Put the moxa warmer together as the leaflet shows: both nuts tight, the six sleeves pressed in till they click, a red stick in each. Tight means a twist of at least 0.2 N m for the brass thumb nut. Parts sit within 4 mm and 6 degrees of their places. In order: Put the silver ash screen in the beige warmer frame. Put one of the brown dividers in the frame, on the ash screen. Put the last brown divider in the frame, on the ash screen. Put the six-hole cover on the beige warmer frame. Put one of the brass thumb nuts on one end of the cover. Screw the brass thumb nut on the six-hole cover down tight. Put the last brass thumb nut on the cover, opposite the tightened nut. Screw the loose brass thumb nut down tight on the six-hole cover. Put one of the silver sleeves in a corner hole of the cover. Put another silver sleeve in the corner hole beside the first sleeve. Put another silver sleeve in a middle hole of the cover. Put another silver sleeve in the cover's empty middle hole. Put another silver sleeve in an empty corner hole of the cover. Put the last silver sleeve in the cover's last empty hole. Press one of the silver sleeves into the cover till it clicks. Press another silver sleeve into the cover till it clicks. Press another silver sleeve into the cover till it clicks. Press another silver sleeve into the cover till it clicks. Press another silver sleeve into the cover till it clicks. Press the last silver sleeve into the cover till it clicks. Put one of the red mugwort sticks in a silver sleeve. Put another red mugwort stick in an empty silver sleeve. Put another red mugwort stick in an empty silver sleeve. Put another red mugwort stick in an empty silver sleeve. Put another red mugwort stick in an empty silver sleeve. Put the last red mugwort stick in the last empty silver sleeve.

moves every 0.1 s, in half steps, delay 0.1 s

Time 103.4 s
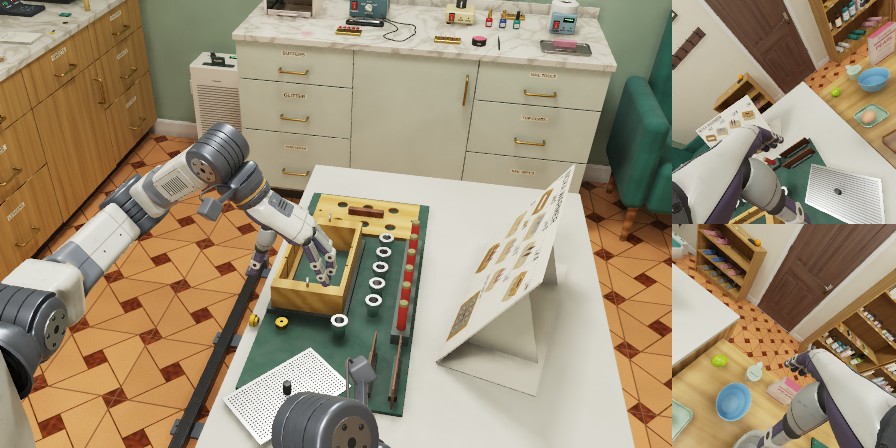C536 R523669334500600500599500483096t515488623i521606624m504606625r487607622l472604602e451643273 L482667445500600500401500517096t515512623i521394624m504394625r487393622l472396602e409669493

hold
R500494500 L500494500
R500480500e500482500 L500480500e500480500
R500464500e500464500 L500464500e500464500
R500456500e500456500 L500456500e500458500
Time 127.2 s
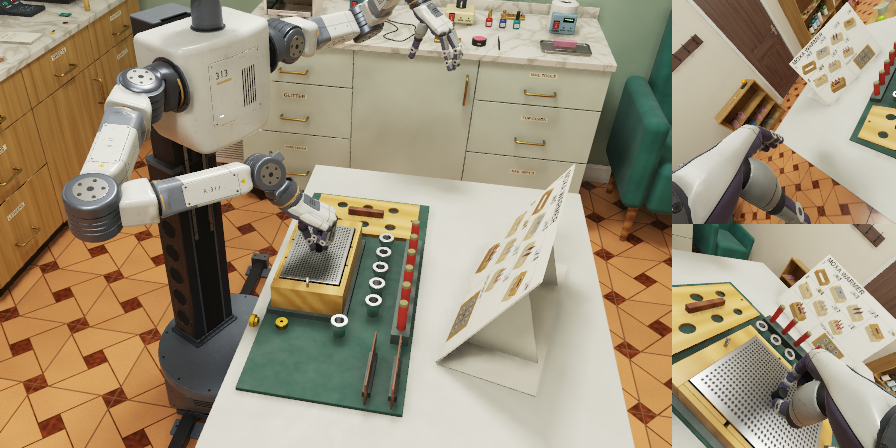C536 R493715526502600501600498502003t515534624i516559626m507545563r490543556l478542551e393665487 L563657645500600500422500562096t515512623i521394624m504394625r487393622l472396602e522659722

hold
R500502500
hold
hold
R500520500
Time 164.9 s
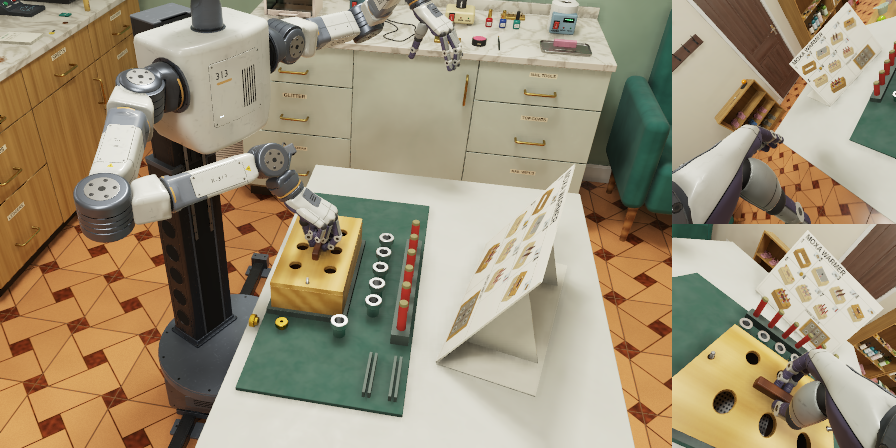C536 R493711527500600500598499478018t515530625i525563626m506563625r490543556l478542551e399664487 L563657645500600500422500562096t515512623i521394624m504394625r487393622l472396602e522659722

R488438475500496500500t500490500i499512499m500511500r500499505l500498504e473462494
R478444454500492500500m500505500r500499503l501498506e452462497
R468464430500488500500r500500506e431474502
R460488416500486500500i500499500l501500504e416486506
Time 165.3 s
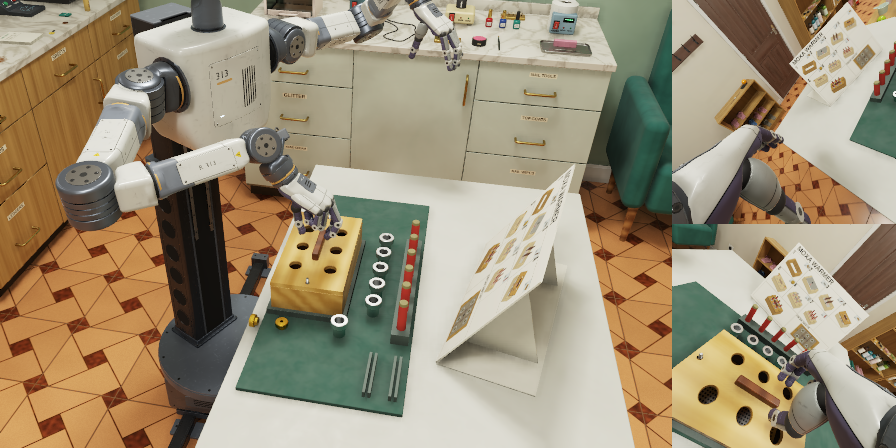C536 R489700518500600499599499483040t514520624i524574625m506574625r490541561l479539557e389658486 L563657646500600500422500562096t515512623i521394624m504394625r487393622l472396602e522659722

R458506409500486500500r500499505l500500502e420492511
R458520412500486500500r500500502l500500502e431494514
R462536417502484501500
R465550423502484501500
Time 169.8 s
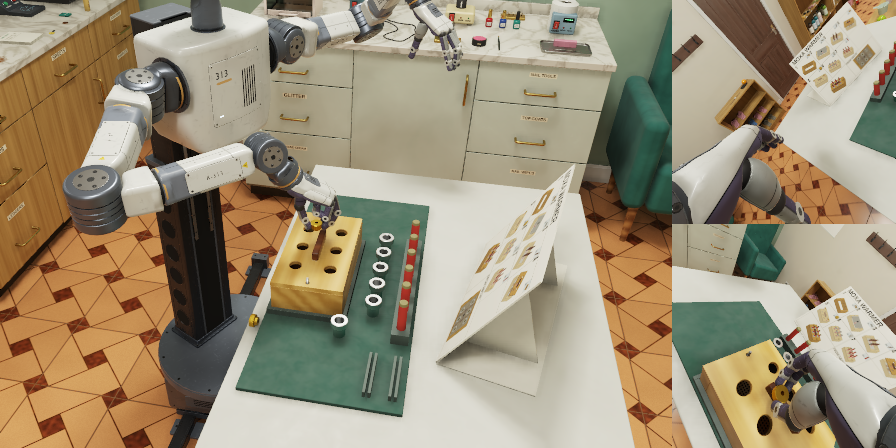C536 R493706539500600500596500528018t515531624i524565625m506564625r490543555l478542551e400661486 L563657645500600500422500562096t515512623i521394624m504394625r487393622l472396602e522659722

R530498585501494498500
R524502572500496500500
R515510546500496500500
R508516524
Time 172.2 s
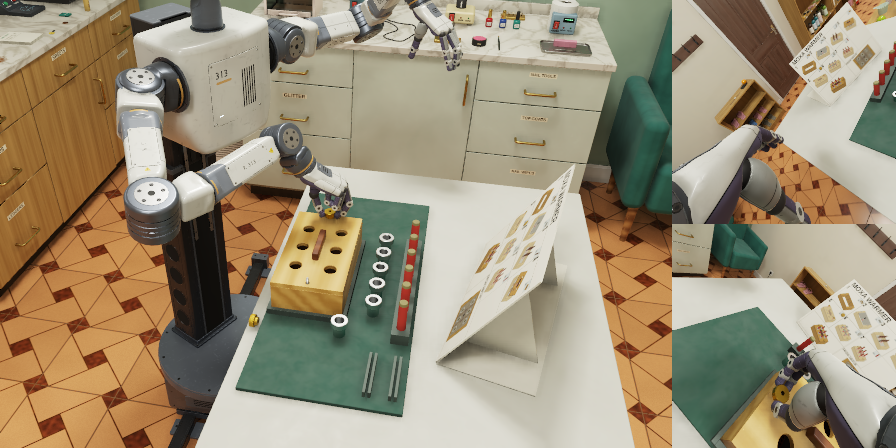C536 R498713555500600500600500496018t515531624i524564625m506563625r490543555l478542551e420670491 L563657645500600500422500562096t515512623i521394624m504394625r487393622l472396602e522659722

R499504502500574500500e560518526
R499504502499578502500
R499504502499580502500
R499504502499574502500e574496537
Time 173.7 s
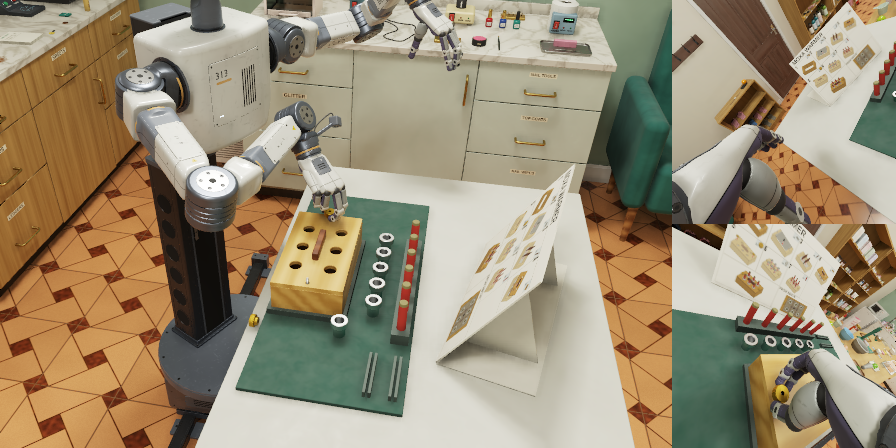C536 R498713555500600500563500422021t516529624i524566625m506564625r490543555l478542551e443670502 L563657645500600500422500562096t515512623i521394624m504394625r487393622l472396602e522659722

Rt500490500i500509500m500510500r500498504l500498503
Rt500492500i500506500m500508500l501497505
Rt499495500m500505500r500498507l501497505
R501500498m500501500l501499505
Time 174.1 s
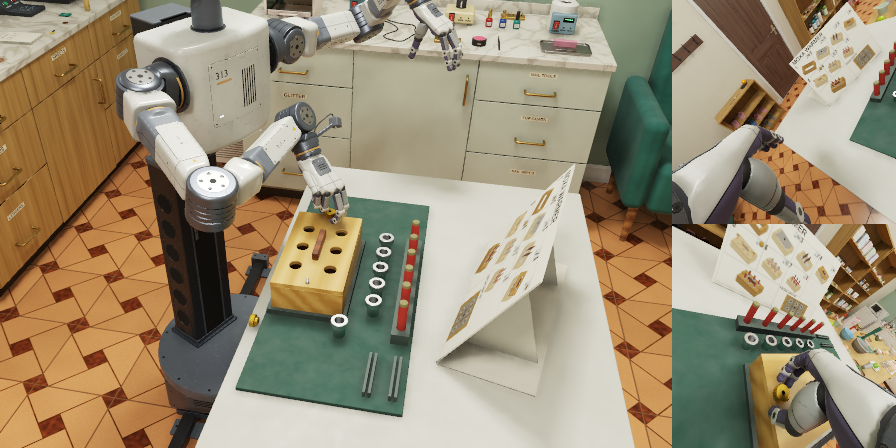C536 R498714555500600500563500422038t516521624i524574625m506574625r490541559l478540554e443670502 L563657645500600500422500562096t515512623i521394624m504394625r487393622l472396602e522659722

R508500491r500500502e498490496
R516498484r500500502l500500503e499478494
R522498488500494500500r500500502e502468494
R527500499500486500500e503472495
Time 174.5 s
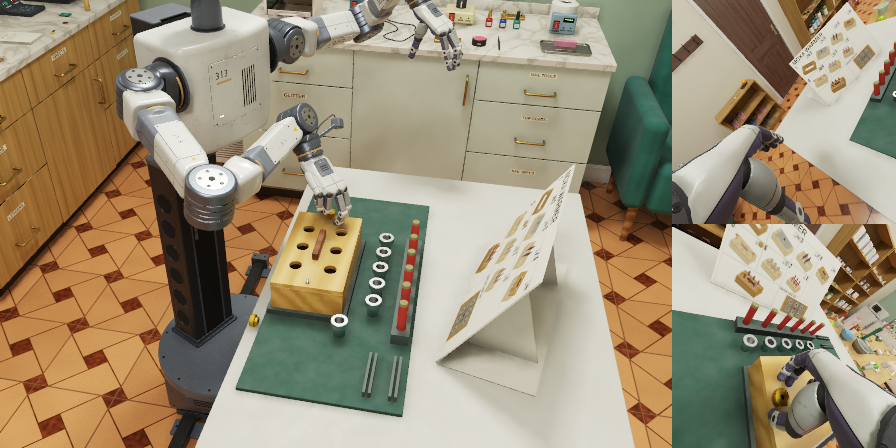C536 R500713553500600500564500423040t515518624i524574625m506574625r490541563l478539558e442666501 L563657645500600500422500562096t515512623i521394624m504394625r487393622l472396602e522659722

R528500497500482500500t501504500r500500502
R527500492500482500500
R521500483498482499500t502509499r500499501
R516500477499482497500t500511499
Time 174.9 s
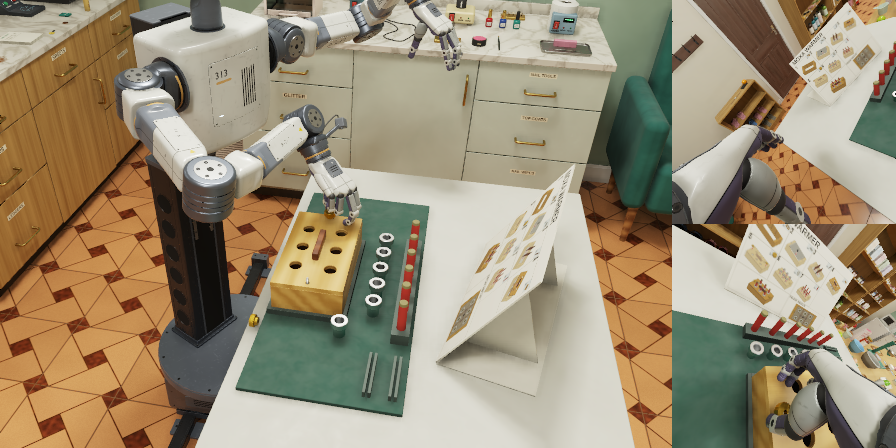C536 R506713553499600500573501432046t517513625i524574625m506574625r490541565l478539559e441663500 L563657646500600500422500562096t515512623i521394624m504394625r487393622l472396602e522659723

R505500475501482498500t498513498
R492502476500482500500t495511499
R483502482500480500500t490509499
R476502489500480500500t488502500e462506482
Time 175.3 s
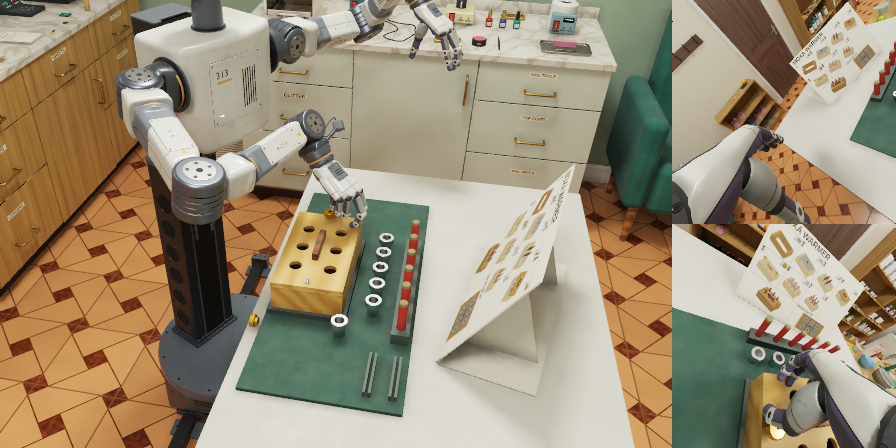C536 R507713549500600500581500442031t523528623i524574625m506574625r490540566l478539559e435662496 L563657646500600500422500562096t515512623i521394624m504394625r487393622l472396602e522659723

R474504499500480500500t489495500e467508485
R475504512499480502500t492491501e478506490
R482504524500480500500t496488502
R489502527500480500500t500487502
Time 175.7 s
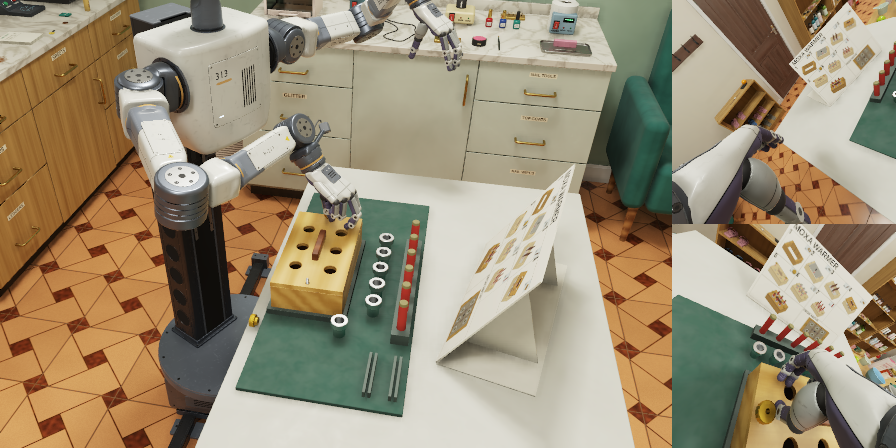C536 R502713549500600500589500454029t509530622i524574625m506574625r490540566l478539559e430663494 L563656645500600500422500563096t515512623i521394624m504394625r487393622l472396602e522659722

R499502531500480500500t504488502
R507500529500480500500t507491501
R517500526500482500500t510495501
R524500518500482500500t510500501
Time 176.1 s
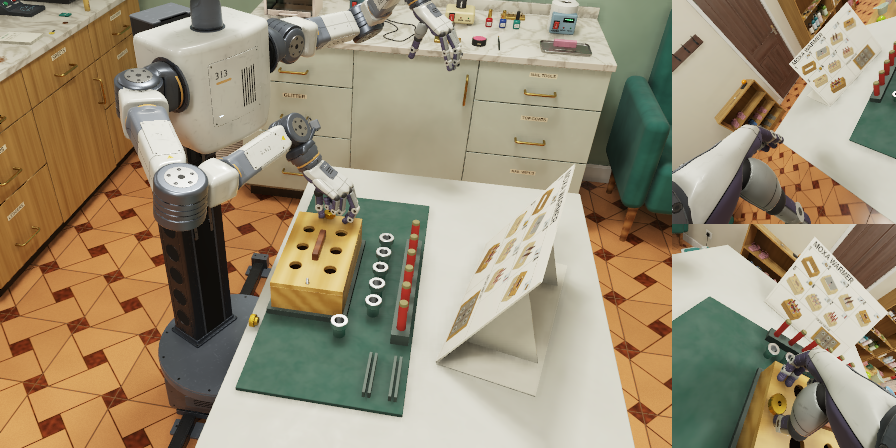C536 R502714555500600500594500467045t508514624i524574625m506574625r490540566l478539559e432663494 L562656645500600500422500563096t515512623i521394624m504394625r487393622l472396602e522659722

R525500510500482500500t509505501
R524500500501482498500t507509500
R519500489501482498500t503511500
R515500481500480500500t500512499
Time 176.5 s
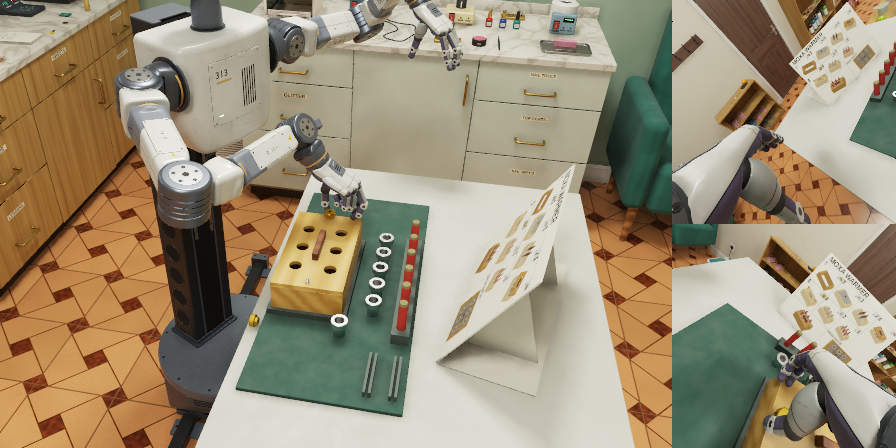C536 R507714557500600500598500480047t521512625i524574625m506574625r490540566l478539559e432663494 L563657646500600500422500562096t515512623i521394624m504394625r487393622l472396602e522659723

R506500477500482500500t495511499
R498500474500482500500t493510499e468486483
R487502477500482500500t488505499
R478504483500480500500t486499500
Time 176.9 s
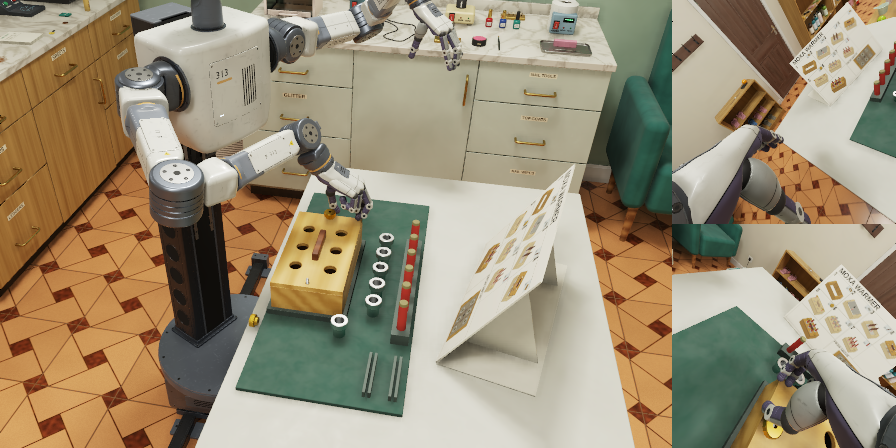C536 R508713554500600500600500493029t527529623i524574625m506574625r490540566l478539559e427660492 L563657646500600500422500562096t515512623i521394624m504394625r487393622l472396602e522659723

R472506495500480500500t486491502
R469506506500480500500t487485503
R473506518500480500500t493481503
R481506528500480500500t498480503
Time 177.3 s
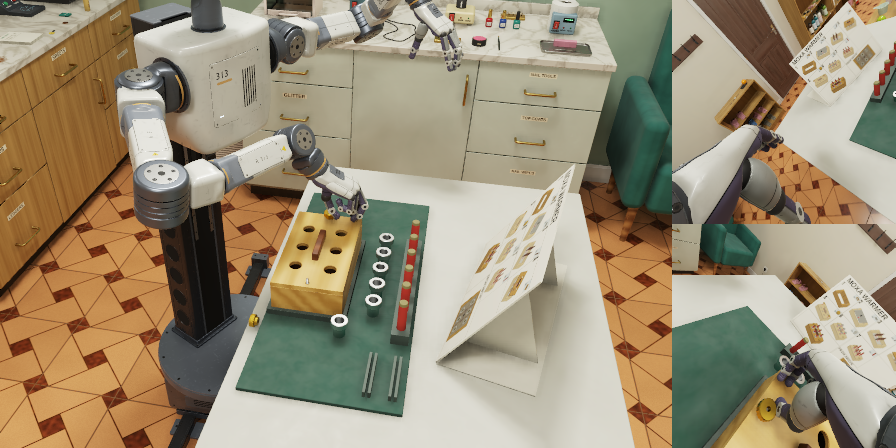C536 R504713553500600500600500507028t508531622i524574625m506574625r490540566l478539559e422660490 L563657645500600500422500563096t515512623i521394624m504394625r487393622l472396602e522659722

R492504530500480500500t504485502
R502500530502480501500t508492501
R512500525500482500500t509498501
R518500519500482500500t507503500
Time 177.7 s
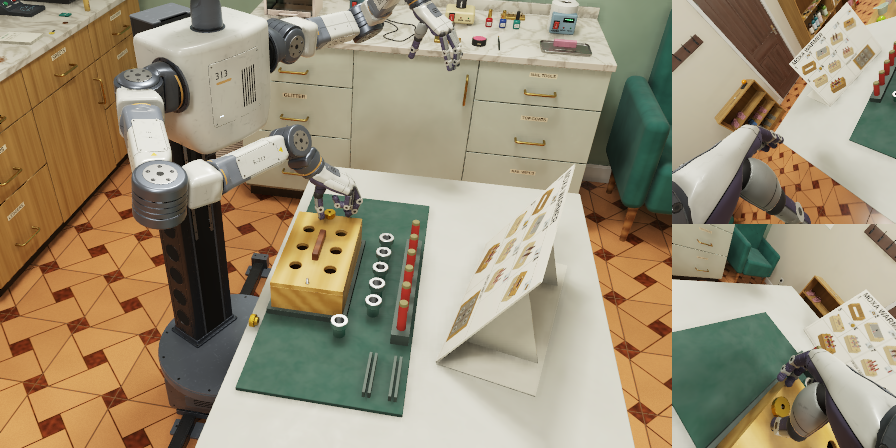C536 R502714558500600500598500520048t508511624i524574625m506574625r490540566l478539559e423660490 L563656645500600500422500563096t515512623i521394624m504394625r487393622l472396602e522659722

R520500509500482500500t507508500
R523500501500482500500t505512500
R520502492500482500500t501515500
R518500483500482500500t497518499e498488499
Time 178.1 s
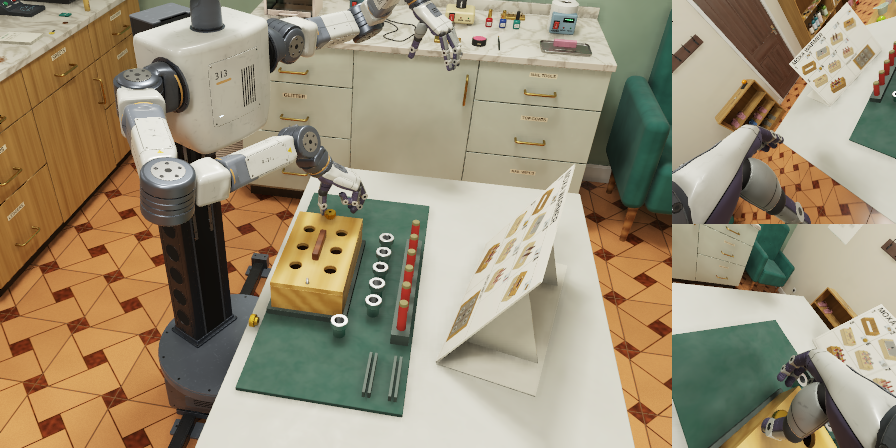C536 R506714561500600500594500534051t522508625i524574625m506574625r490540566l478539559e427659492 L562656646500600500422500562096t515512623i521394624m504394625r487393622l472396602e522659723

R523500472t493517499e498488499
R526500465499496497500t489514498e495490497
R509502458t484510499
R481502463t490500500
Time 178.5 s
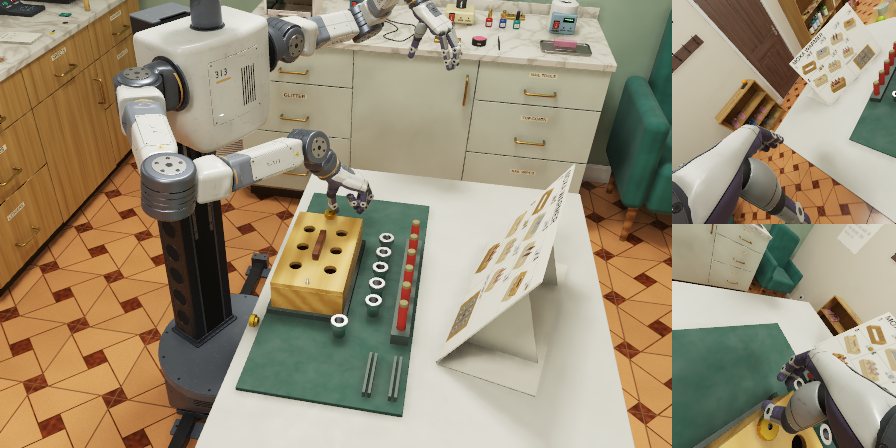C536 R510714556500600500592500540032t519527624i524574625m506574625r490540566l478539559e425657491 L563657646500600500422500562096t515512623i521394624m504394625r487393622l472396602e522659723

R461500479t497494501
R455498496t500493501
R460500509
R470500516
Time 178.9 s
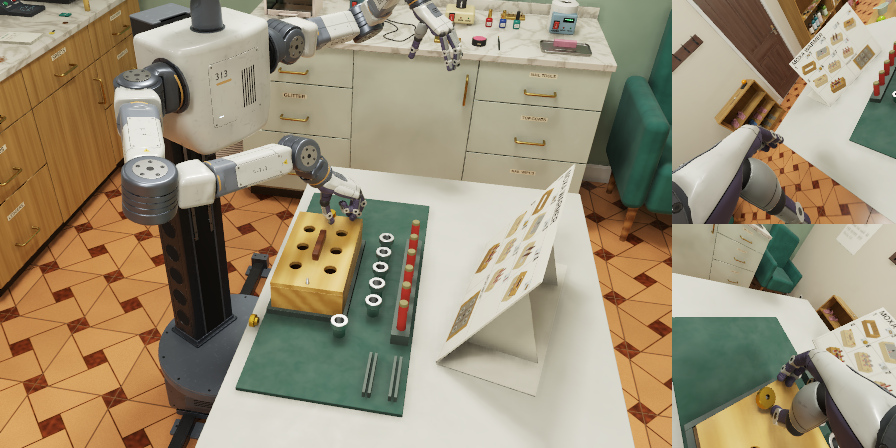C536 R502714552501600500591499540036t514522624i524574625m506574625r490540566l478539559e417657488 L562656645500600500422500563096t515512623i521394624m504394625r487393622l472396602e522659722

R480502515t501499500
R488500511
hold
hold
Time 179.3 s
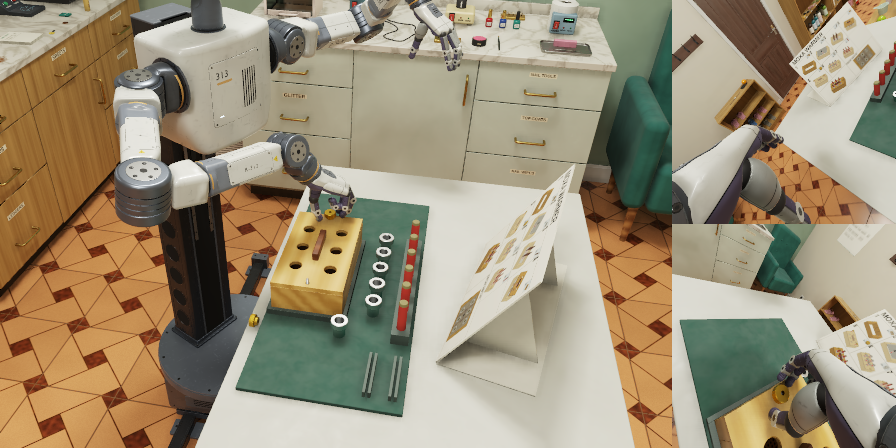C536 R498714555500600500591500540038t515521624i524574625m506574625r490540566l478539559e416658488 L563657645500600500422500562096t515512623i521394624m504394625r487393622l472396602e522659722

R500500500
hold
hold
hold
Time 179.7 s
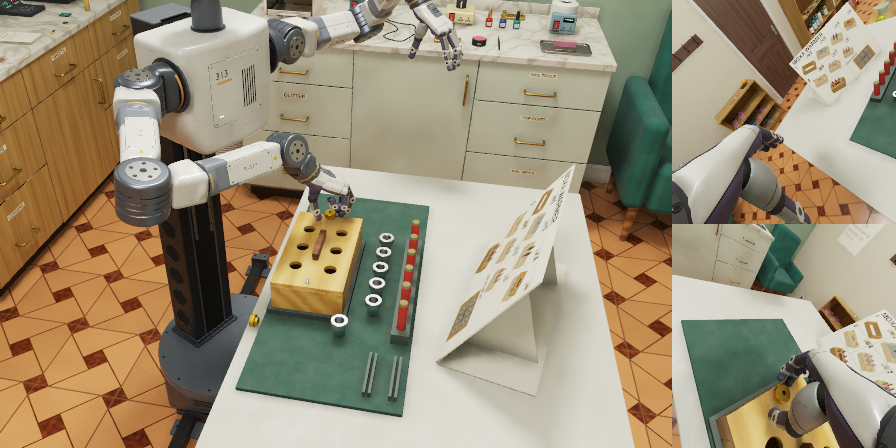C536 R498714555500600500591500540038t515521624i524574625m506574625r490540566l478539559e416658488 L563657645500600500422500562096t515512623i521394624m504394625r487393622l472396602e522659722

R511500505
R522498510500498500500
R519500518500492500500
R510500524500486500500
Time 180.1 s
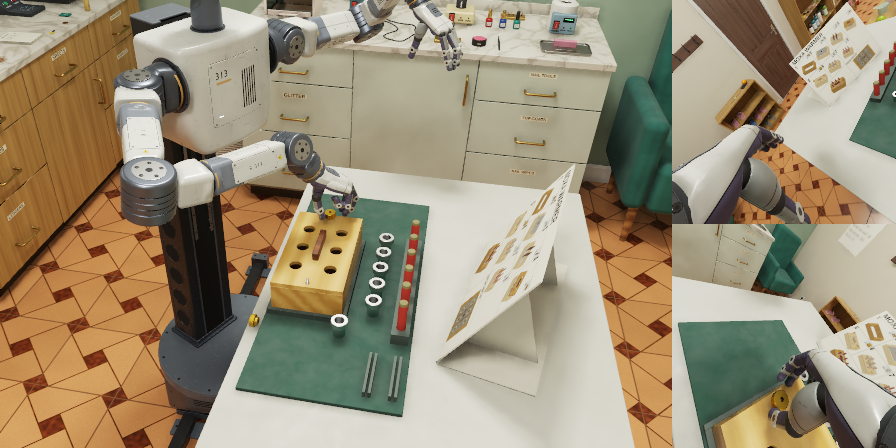C536 R501714557500600500590500543042t514517625i524574625m506574625r490540566l478539559e420658489 L563657645500600500422500562096t515512623i521394624m504394625r487393622l472396602e522659722

R508500527500482500500
R514500526500482500500t502507499
R519500518500482500500t501509499e524488507
R525500510500480500500t499511499e523492508
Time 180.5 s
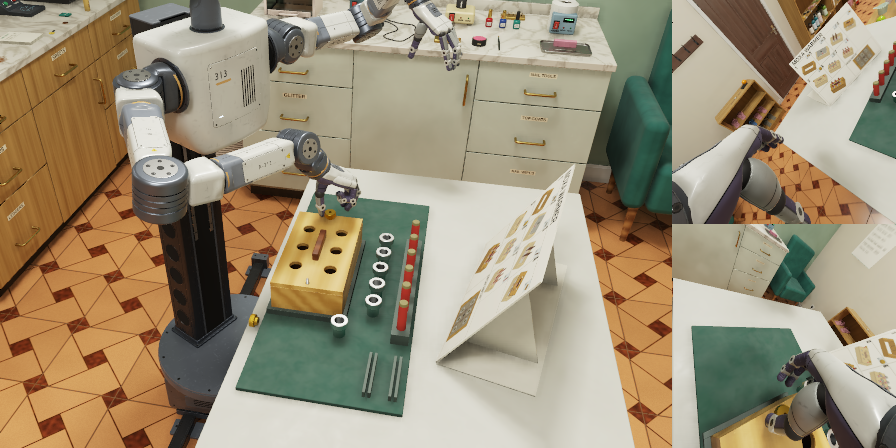C536 R503714562500600500584500554044t518514625i524574625m506574625r490540566l478539559e425657491 L562656645500600500422500563096t515512623i521394624m504394625r487393622l472396602e522659722

R525500495500480500500t497511499e512494503
R521500487501482498500t494509499
R513500477499482497500t491506499
R503502473500480500500t490499500
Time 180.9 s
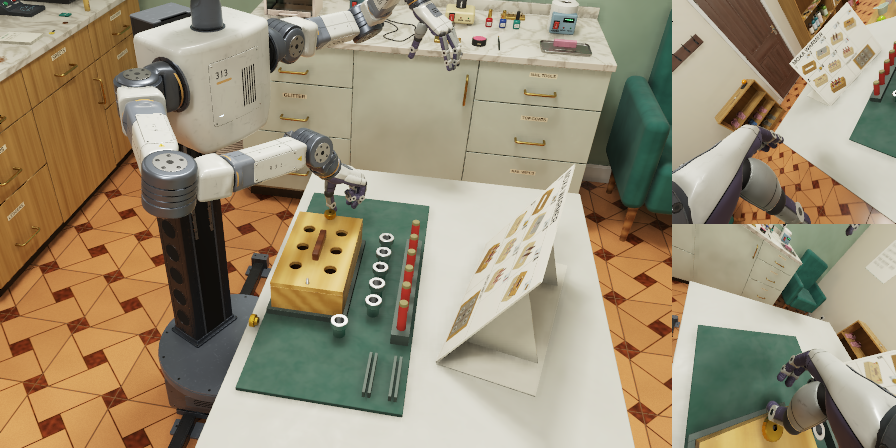C536 R506713562500600500577500564030t520528623i524574625m506574625r490540566l478539559e427656491 L563657646500600500422500562096t515512623i521394624m504394625r487393622l472396602e522659723

R493504474500480500500t491494501
R483504479500480500500t494490502
R475504488500482500500t497487502
R472502495500482500500t501486502
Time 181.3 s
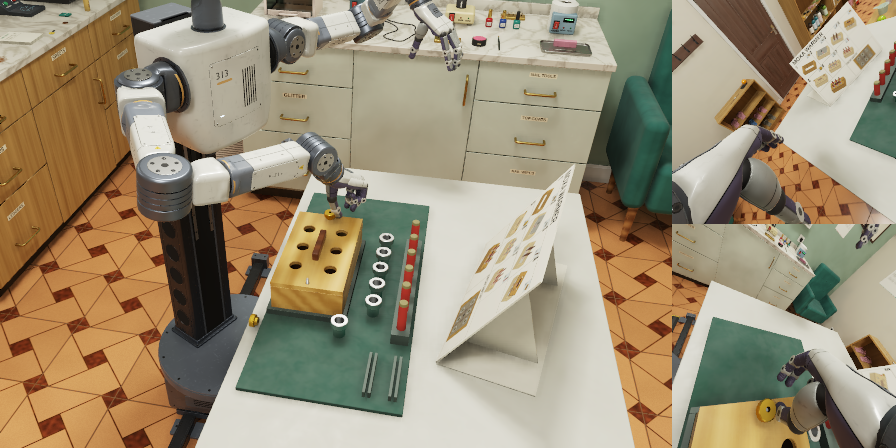C536 R504713557500600500566500575031t508528623i524574625m506574625r490540566l478539559e424657490 L563657645500600500422500562096t515512623i521394624m504394625r487393622l472396602e522659722

R471502507500480500500t504488501
R473502515502480501500t507492501
R480502523502482501500t509496501
R488500525500482500500t509501501e516496506
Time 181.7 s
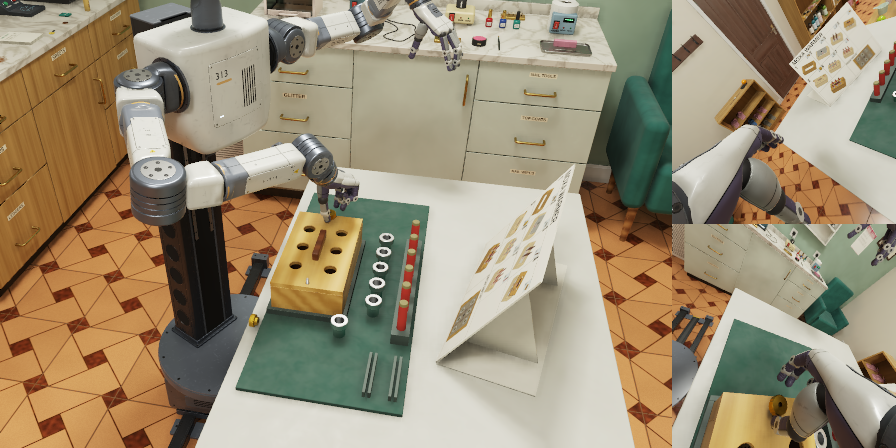C536 R500714559500600500556500583046t510513624i524574625m506574625r490540566l478539559e422658490 L563657645500600500422500563096t515512623i521394624m504394625r487393622l472396602e522659722

R499500526500482500500t506505500
R509500523500482500500t504508500
R516502516500482500500t501510500
R520500506500482500500t498510499
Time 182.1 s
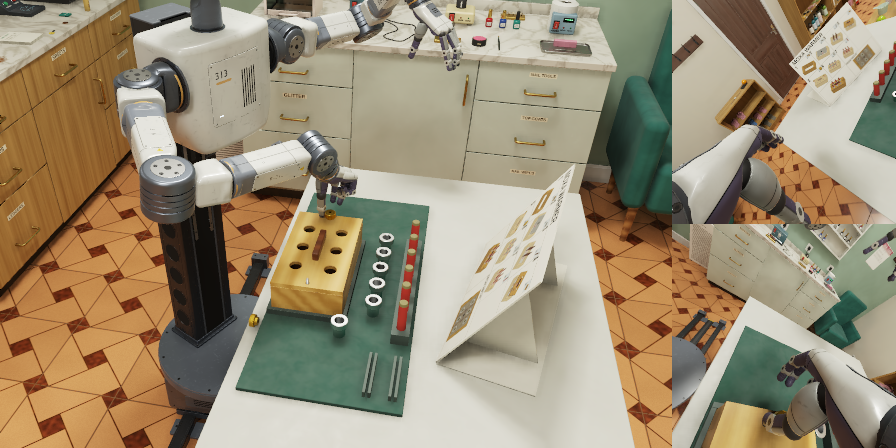C536 R500714564500600500543500590045t523514625i524574625m506574625r490540566l478539559e428658492 L562656645500600500422500562096t515512623i521394624m504394625r487393622l472396602e522659722

R523500498500482500500t494510499
R522500488500480500500t492508499
R517502478500480500500t487503500
R509504472500480500500t488496501
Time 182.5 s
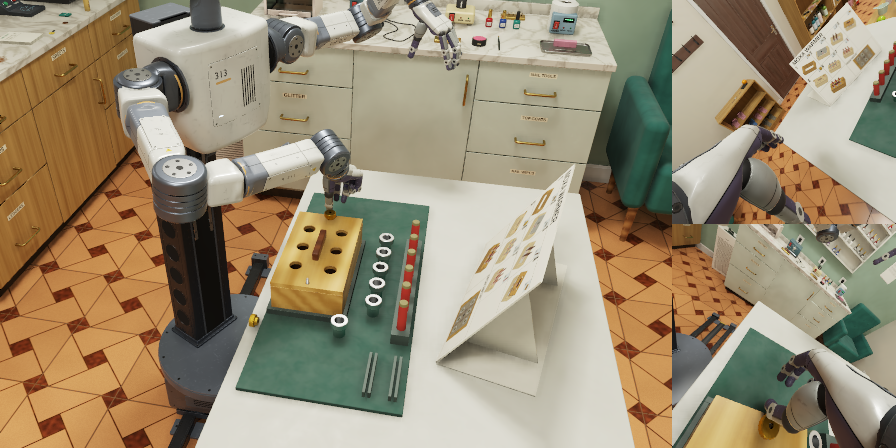C536 R503713564500600500532500595029t524530623i524574625m506574625r490540566l478539559e431660494 L562656646500600500422500562096t515512623i521394624m504394625r487393622l472396602e522659723

R496506471500480500500t487491501
R485506473500482500500t492487502
R476504479500482500500t496484502
R470504487500482500500t502484502
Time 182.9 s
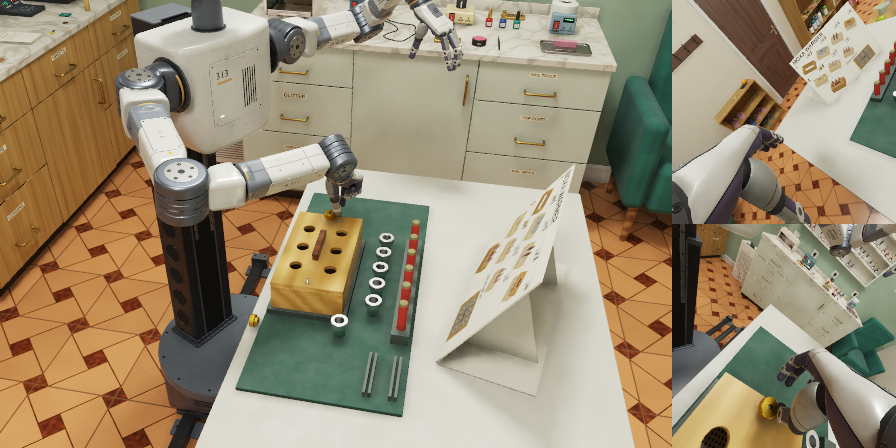C536 R501714559501600500517500599034t506525623i524574625m506574625r490540566l478539559e431661493 L563657645500600500422500562096t515512623i521394624m504394625r487393622l472396602e522659722

R468502500500482500500t506489501
R472502510499482502500t509494501e500498500
R479502517499482502500t509500501e509496504
R487500523500480500500t507504501e517496507
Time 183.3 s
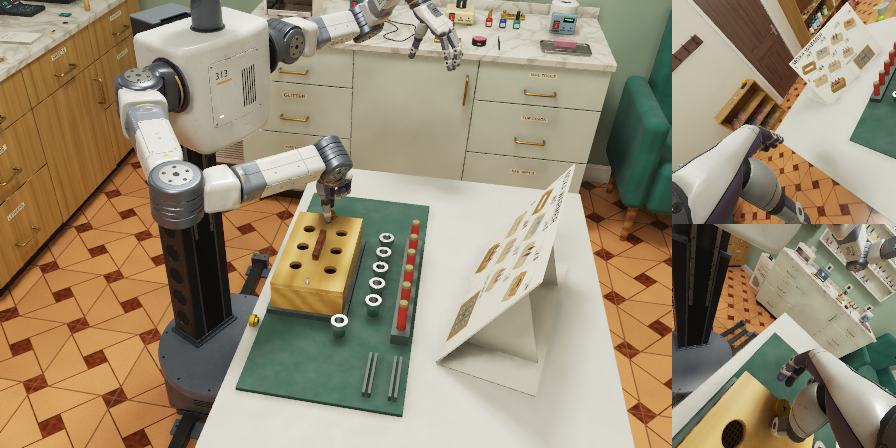C536 R496714560500600500503500600049t513510625i524574625m506574625r490540566l478539559e430661493 L563656645500600500422500563096t515512623i521394624m504394625r487393622l472396602e522659722

R498500525502482501500t505508500e522502510
R507500522500482500500t502510500
R514500514500482500500t498512499
R521500512500482500500t494513499
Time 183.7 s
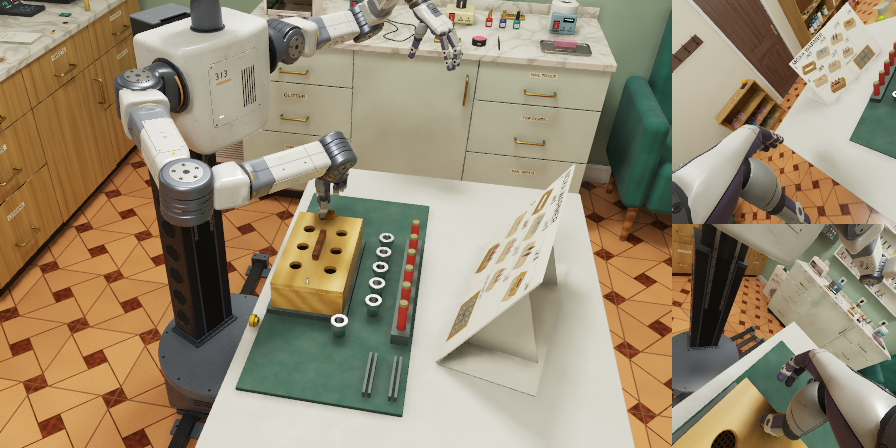C536 R496714564500600500490500599047t525512625i524574625m506574625r490540566l478539559e435662496 L562656645500600500422500563096t515512623i521394624m504394625r487393622l472396602e522659722

R530500516500488500500t492514499
R539500517t486512499
R542502495t484505499
R530504470t492498500
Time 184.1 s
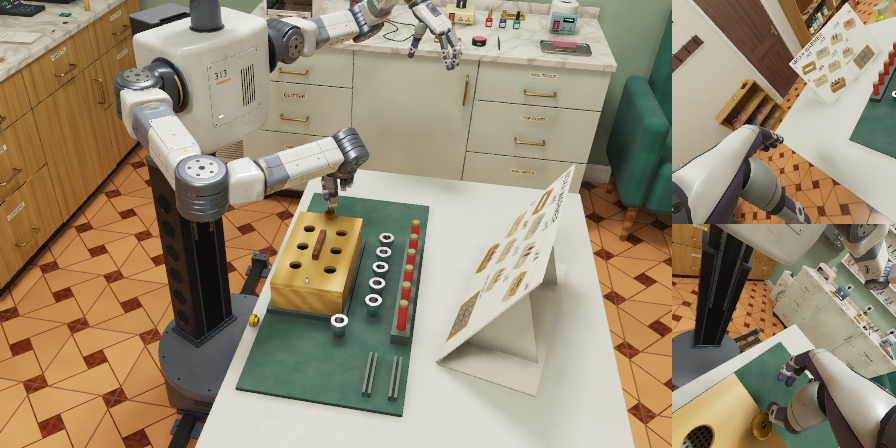C536 R502714566500600500485500599032t516527624i524574625m506574625r490540566l478539559e441662499 L563657646500600500422500562096t515512623i521394624m504394625r487393622l472396602e522659723

R507502457t499494500
R490500457t501494501
R480498465t502495501e471496483
R476498474e471492483
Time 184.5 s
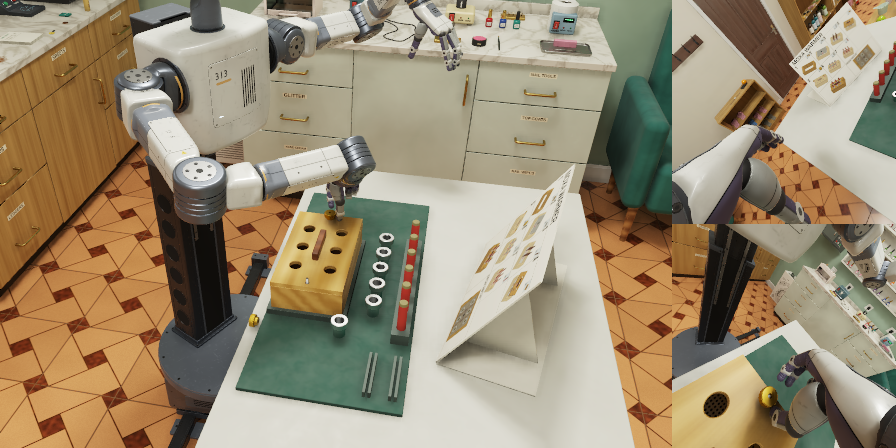C536 R502714558500600500485500599037t514522624i524574625m506574625r490540566l478539559e439663498 L562656645500600500422500563096t515512623i521394624m504394625r487393622l472396602e522659722

R482500483e477494487
R488502489
R493500496
hold
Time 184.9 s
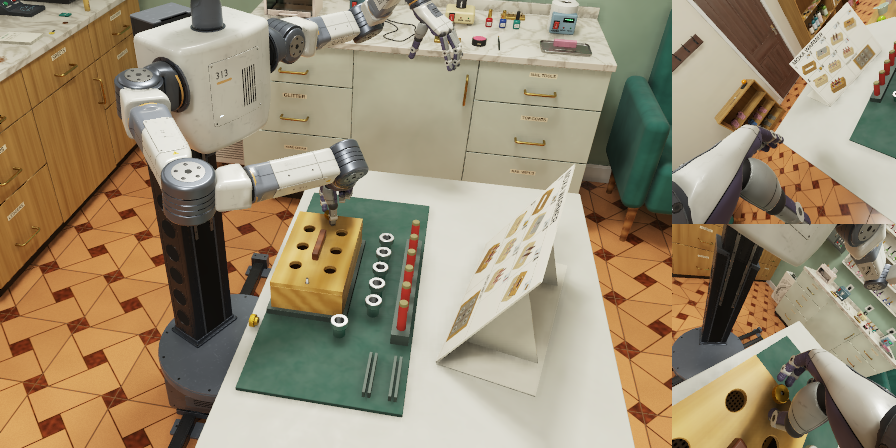C536 R499714555500600500484500599038t515520624i524574625m506574625r490540566l478539559e434662495 L563657645500600500422500562096t515512623i521394624m504394625r487393622l472396602e522659722

R500500500
hold
hold
R500500500500470500500
R502500501500442500500
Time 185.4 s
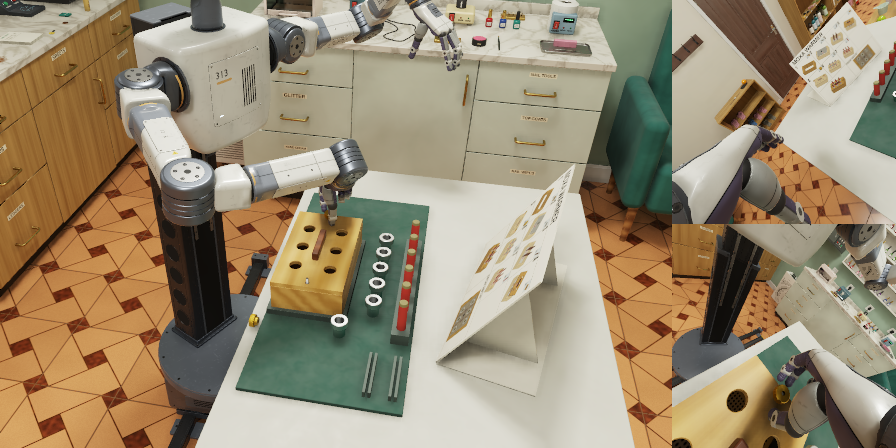C536 R498714554500600500476500597038t515520624i524574625m506574625r490540566l478539559e436662496 L562656645500600500422500563096t515512623i521394624m504394625r487393622l472396602e522659722

R505500503500430500500e557496533
R503500502500434500500
R502498501500458500500
hold
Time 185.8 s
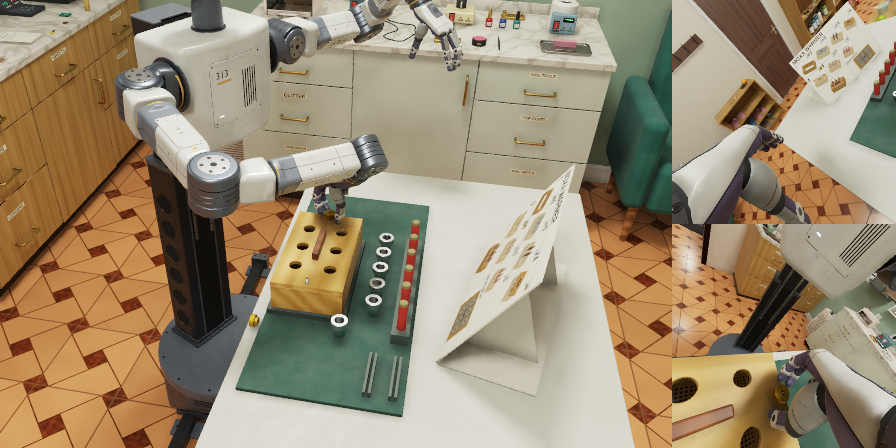C536 R499714555500600500437500578038t515520624i524574625m506574625r490540566l478539559e446662502 L563657646500600500422500562096t515512623i521394624m504394625r487393622l472396602e522659723

R498500499
hold
hold
hold
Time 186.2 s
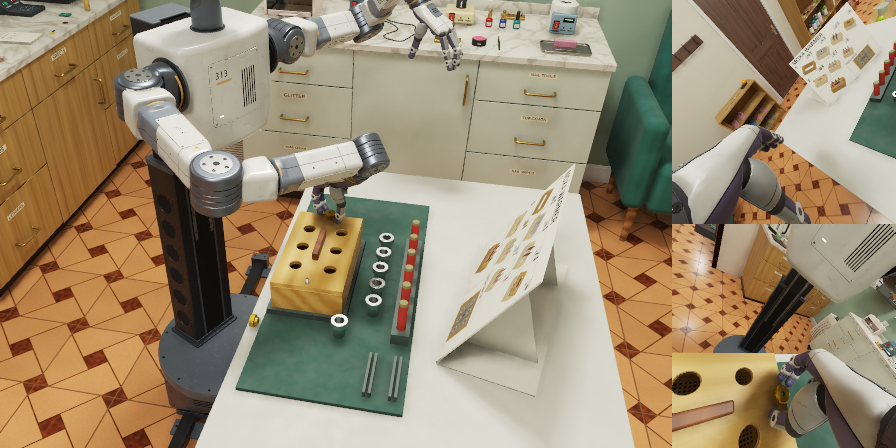C536 R499714555500600500437500578038t515520624i524574625m506574625r490540566l478539559e446662502 L563657645500600500422500562096t515512623i521394624m504394625r487393622l472396602e522659722

Rt500512500i499489500m500489500
hold
R498498499t500504500i500492500m500493500
Rt501510497i500497499m500496498r500500499
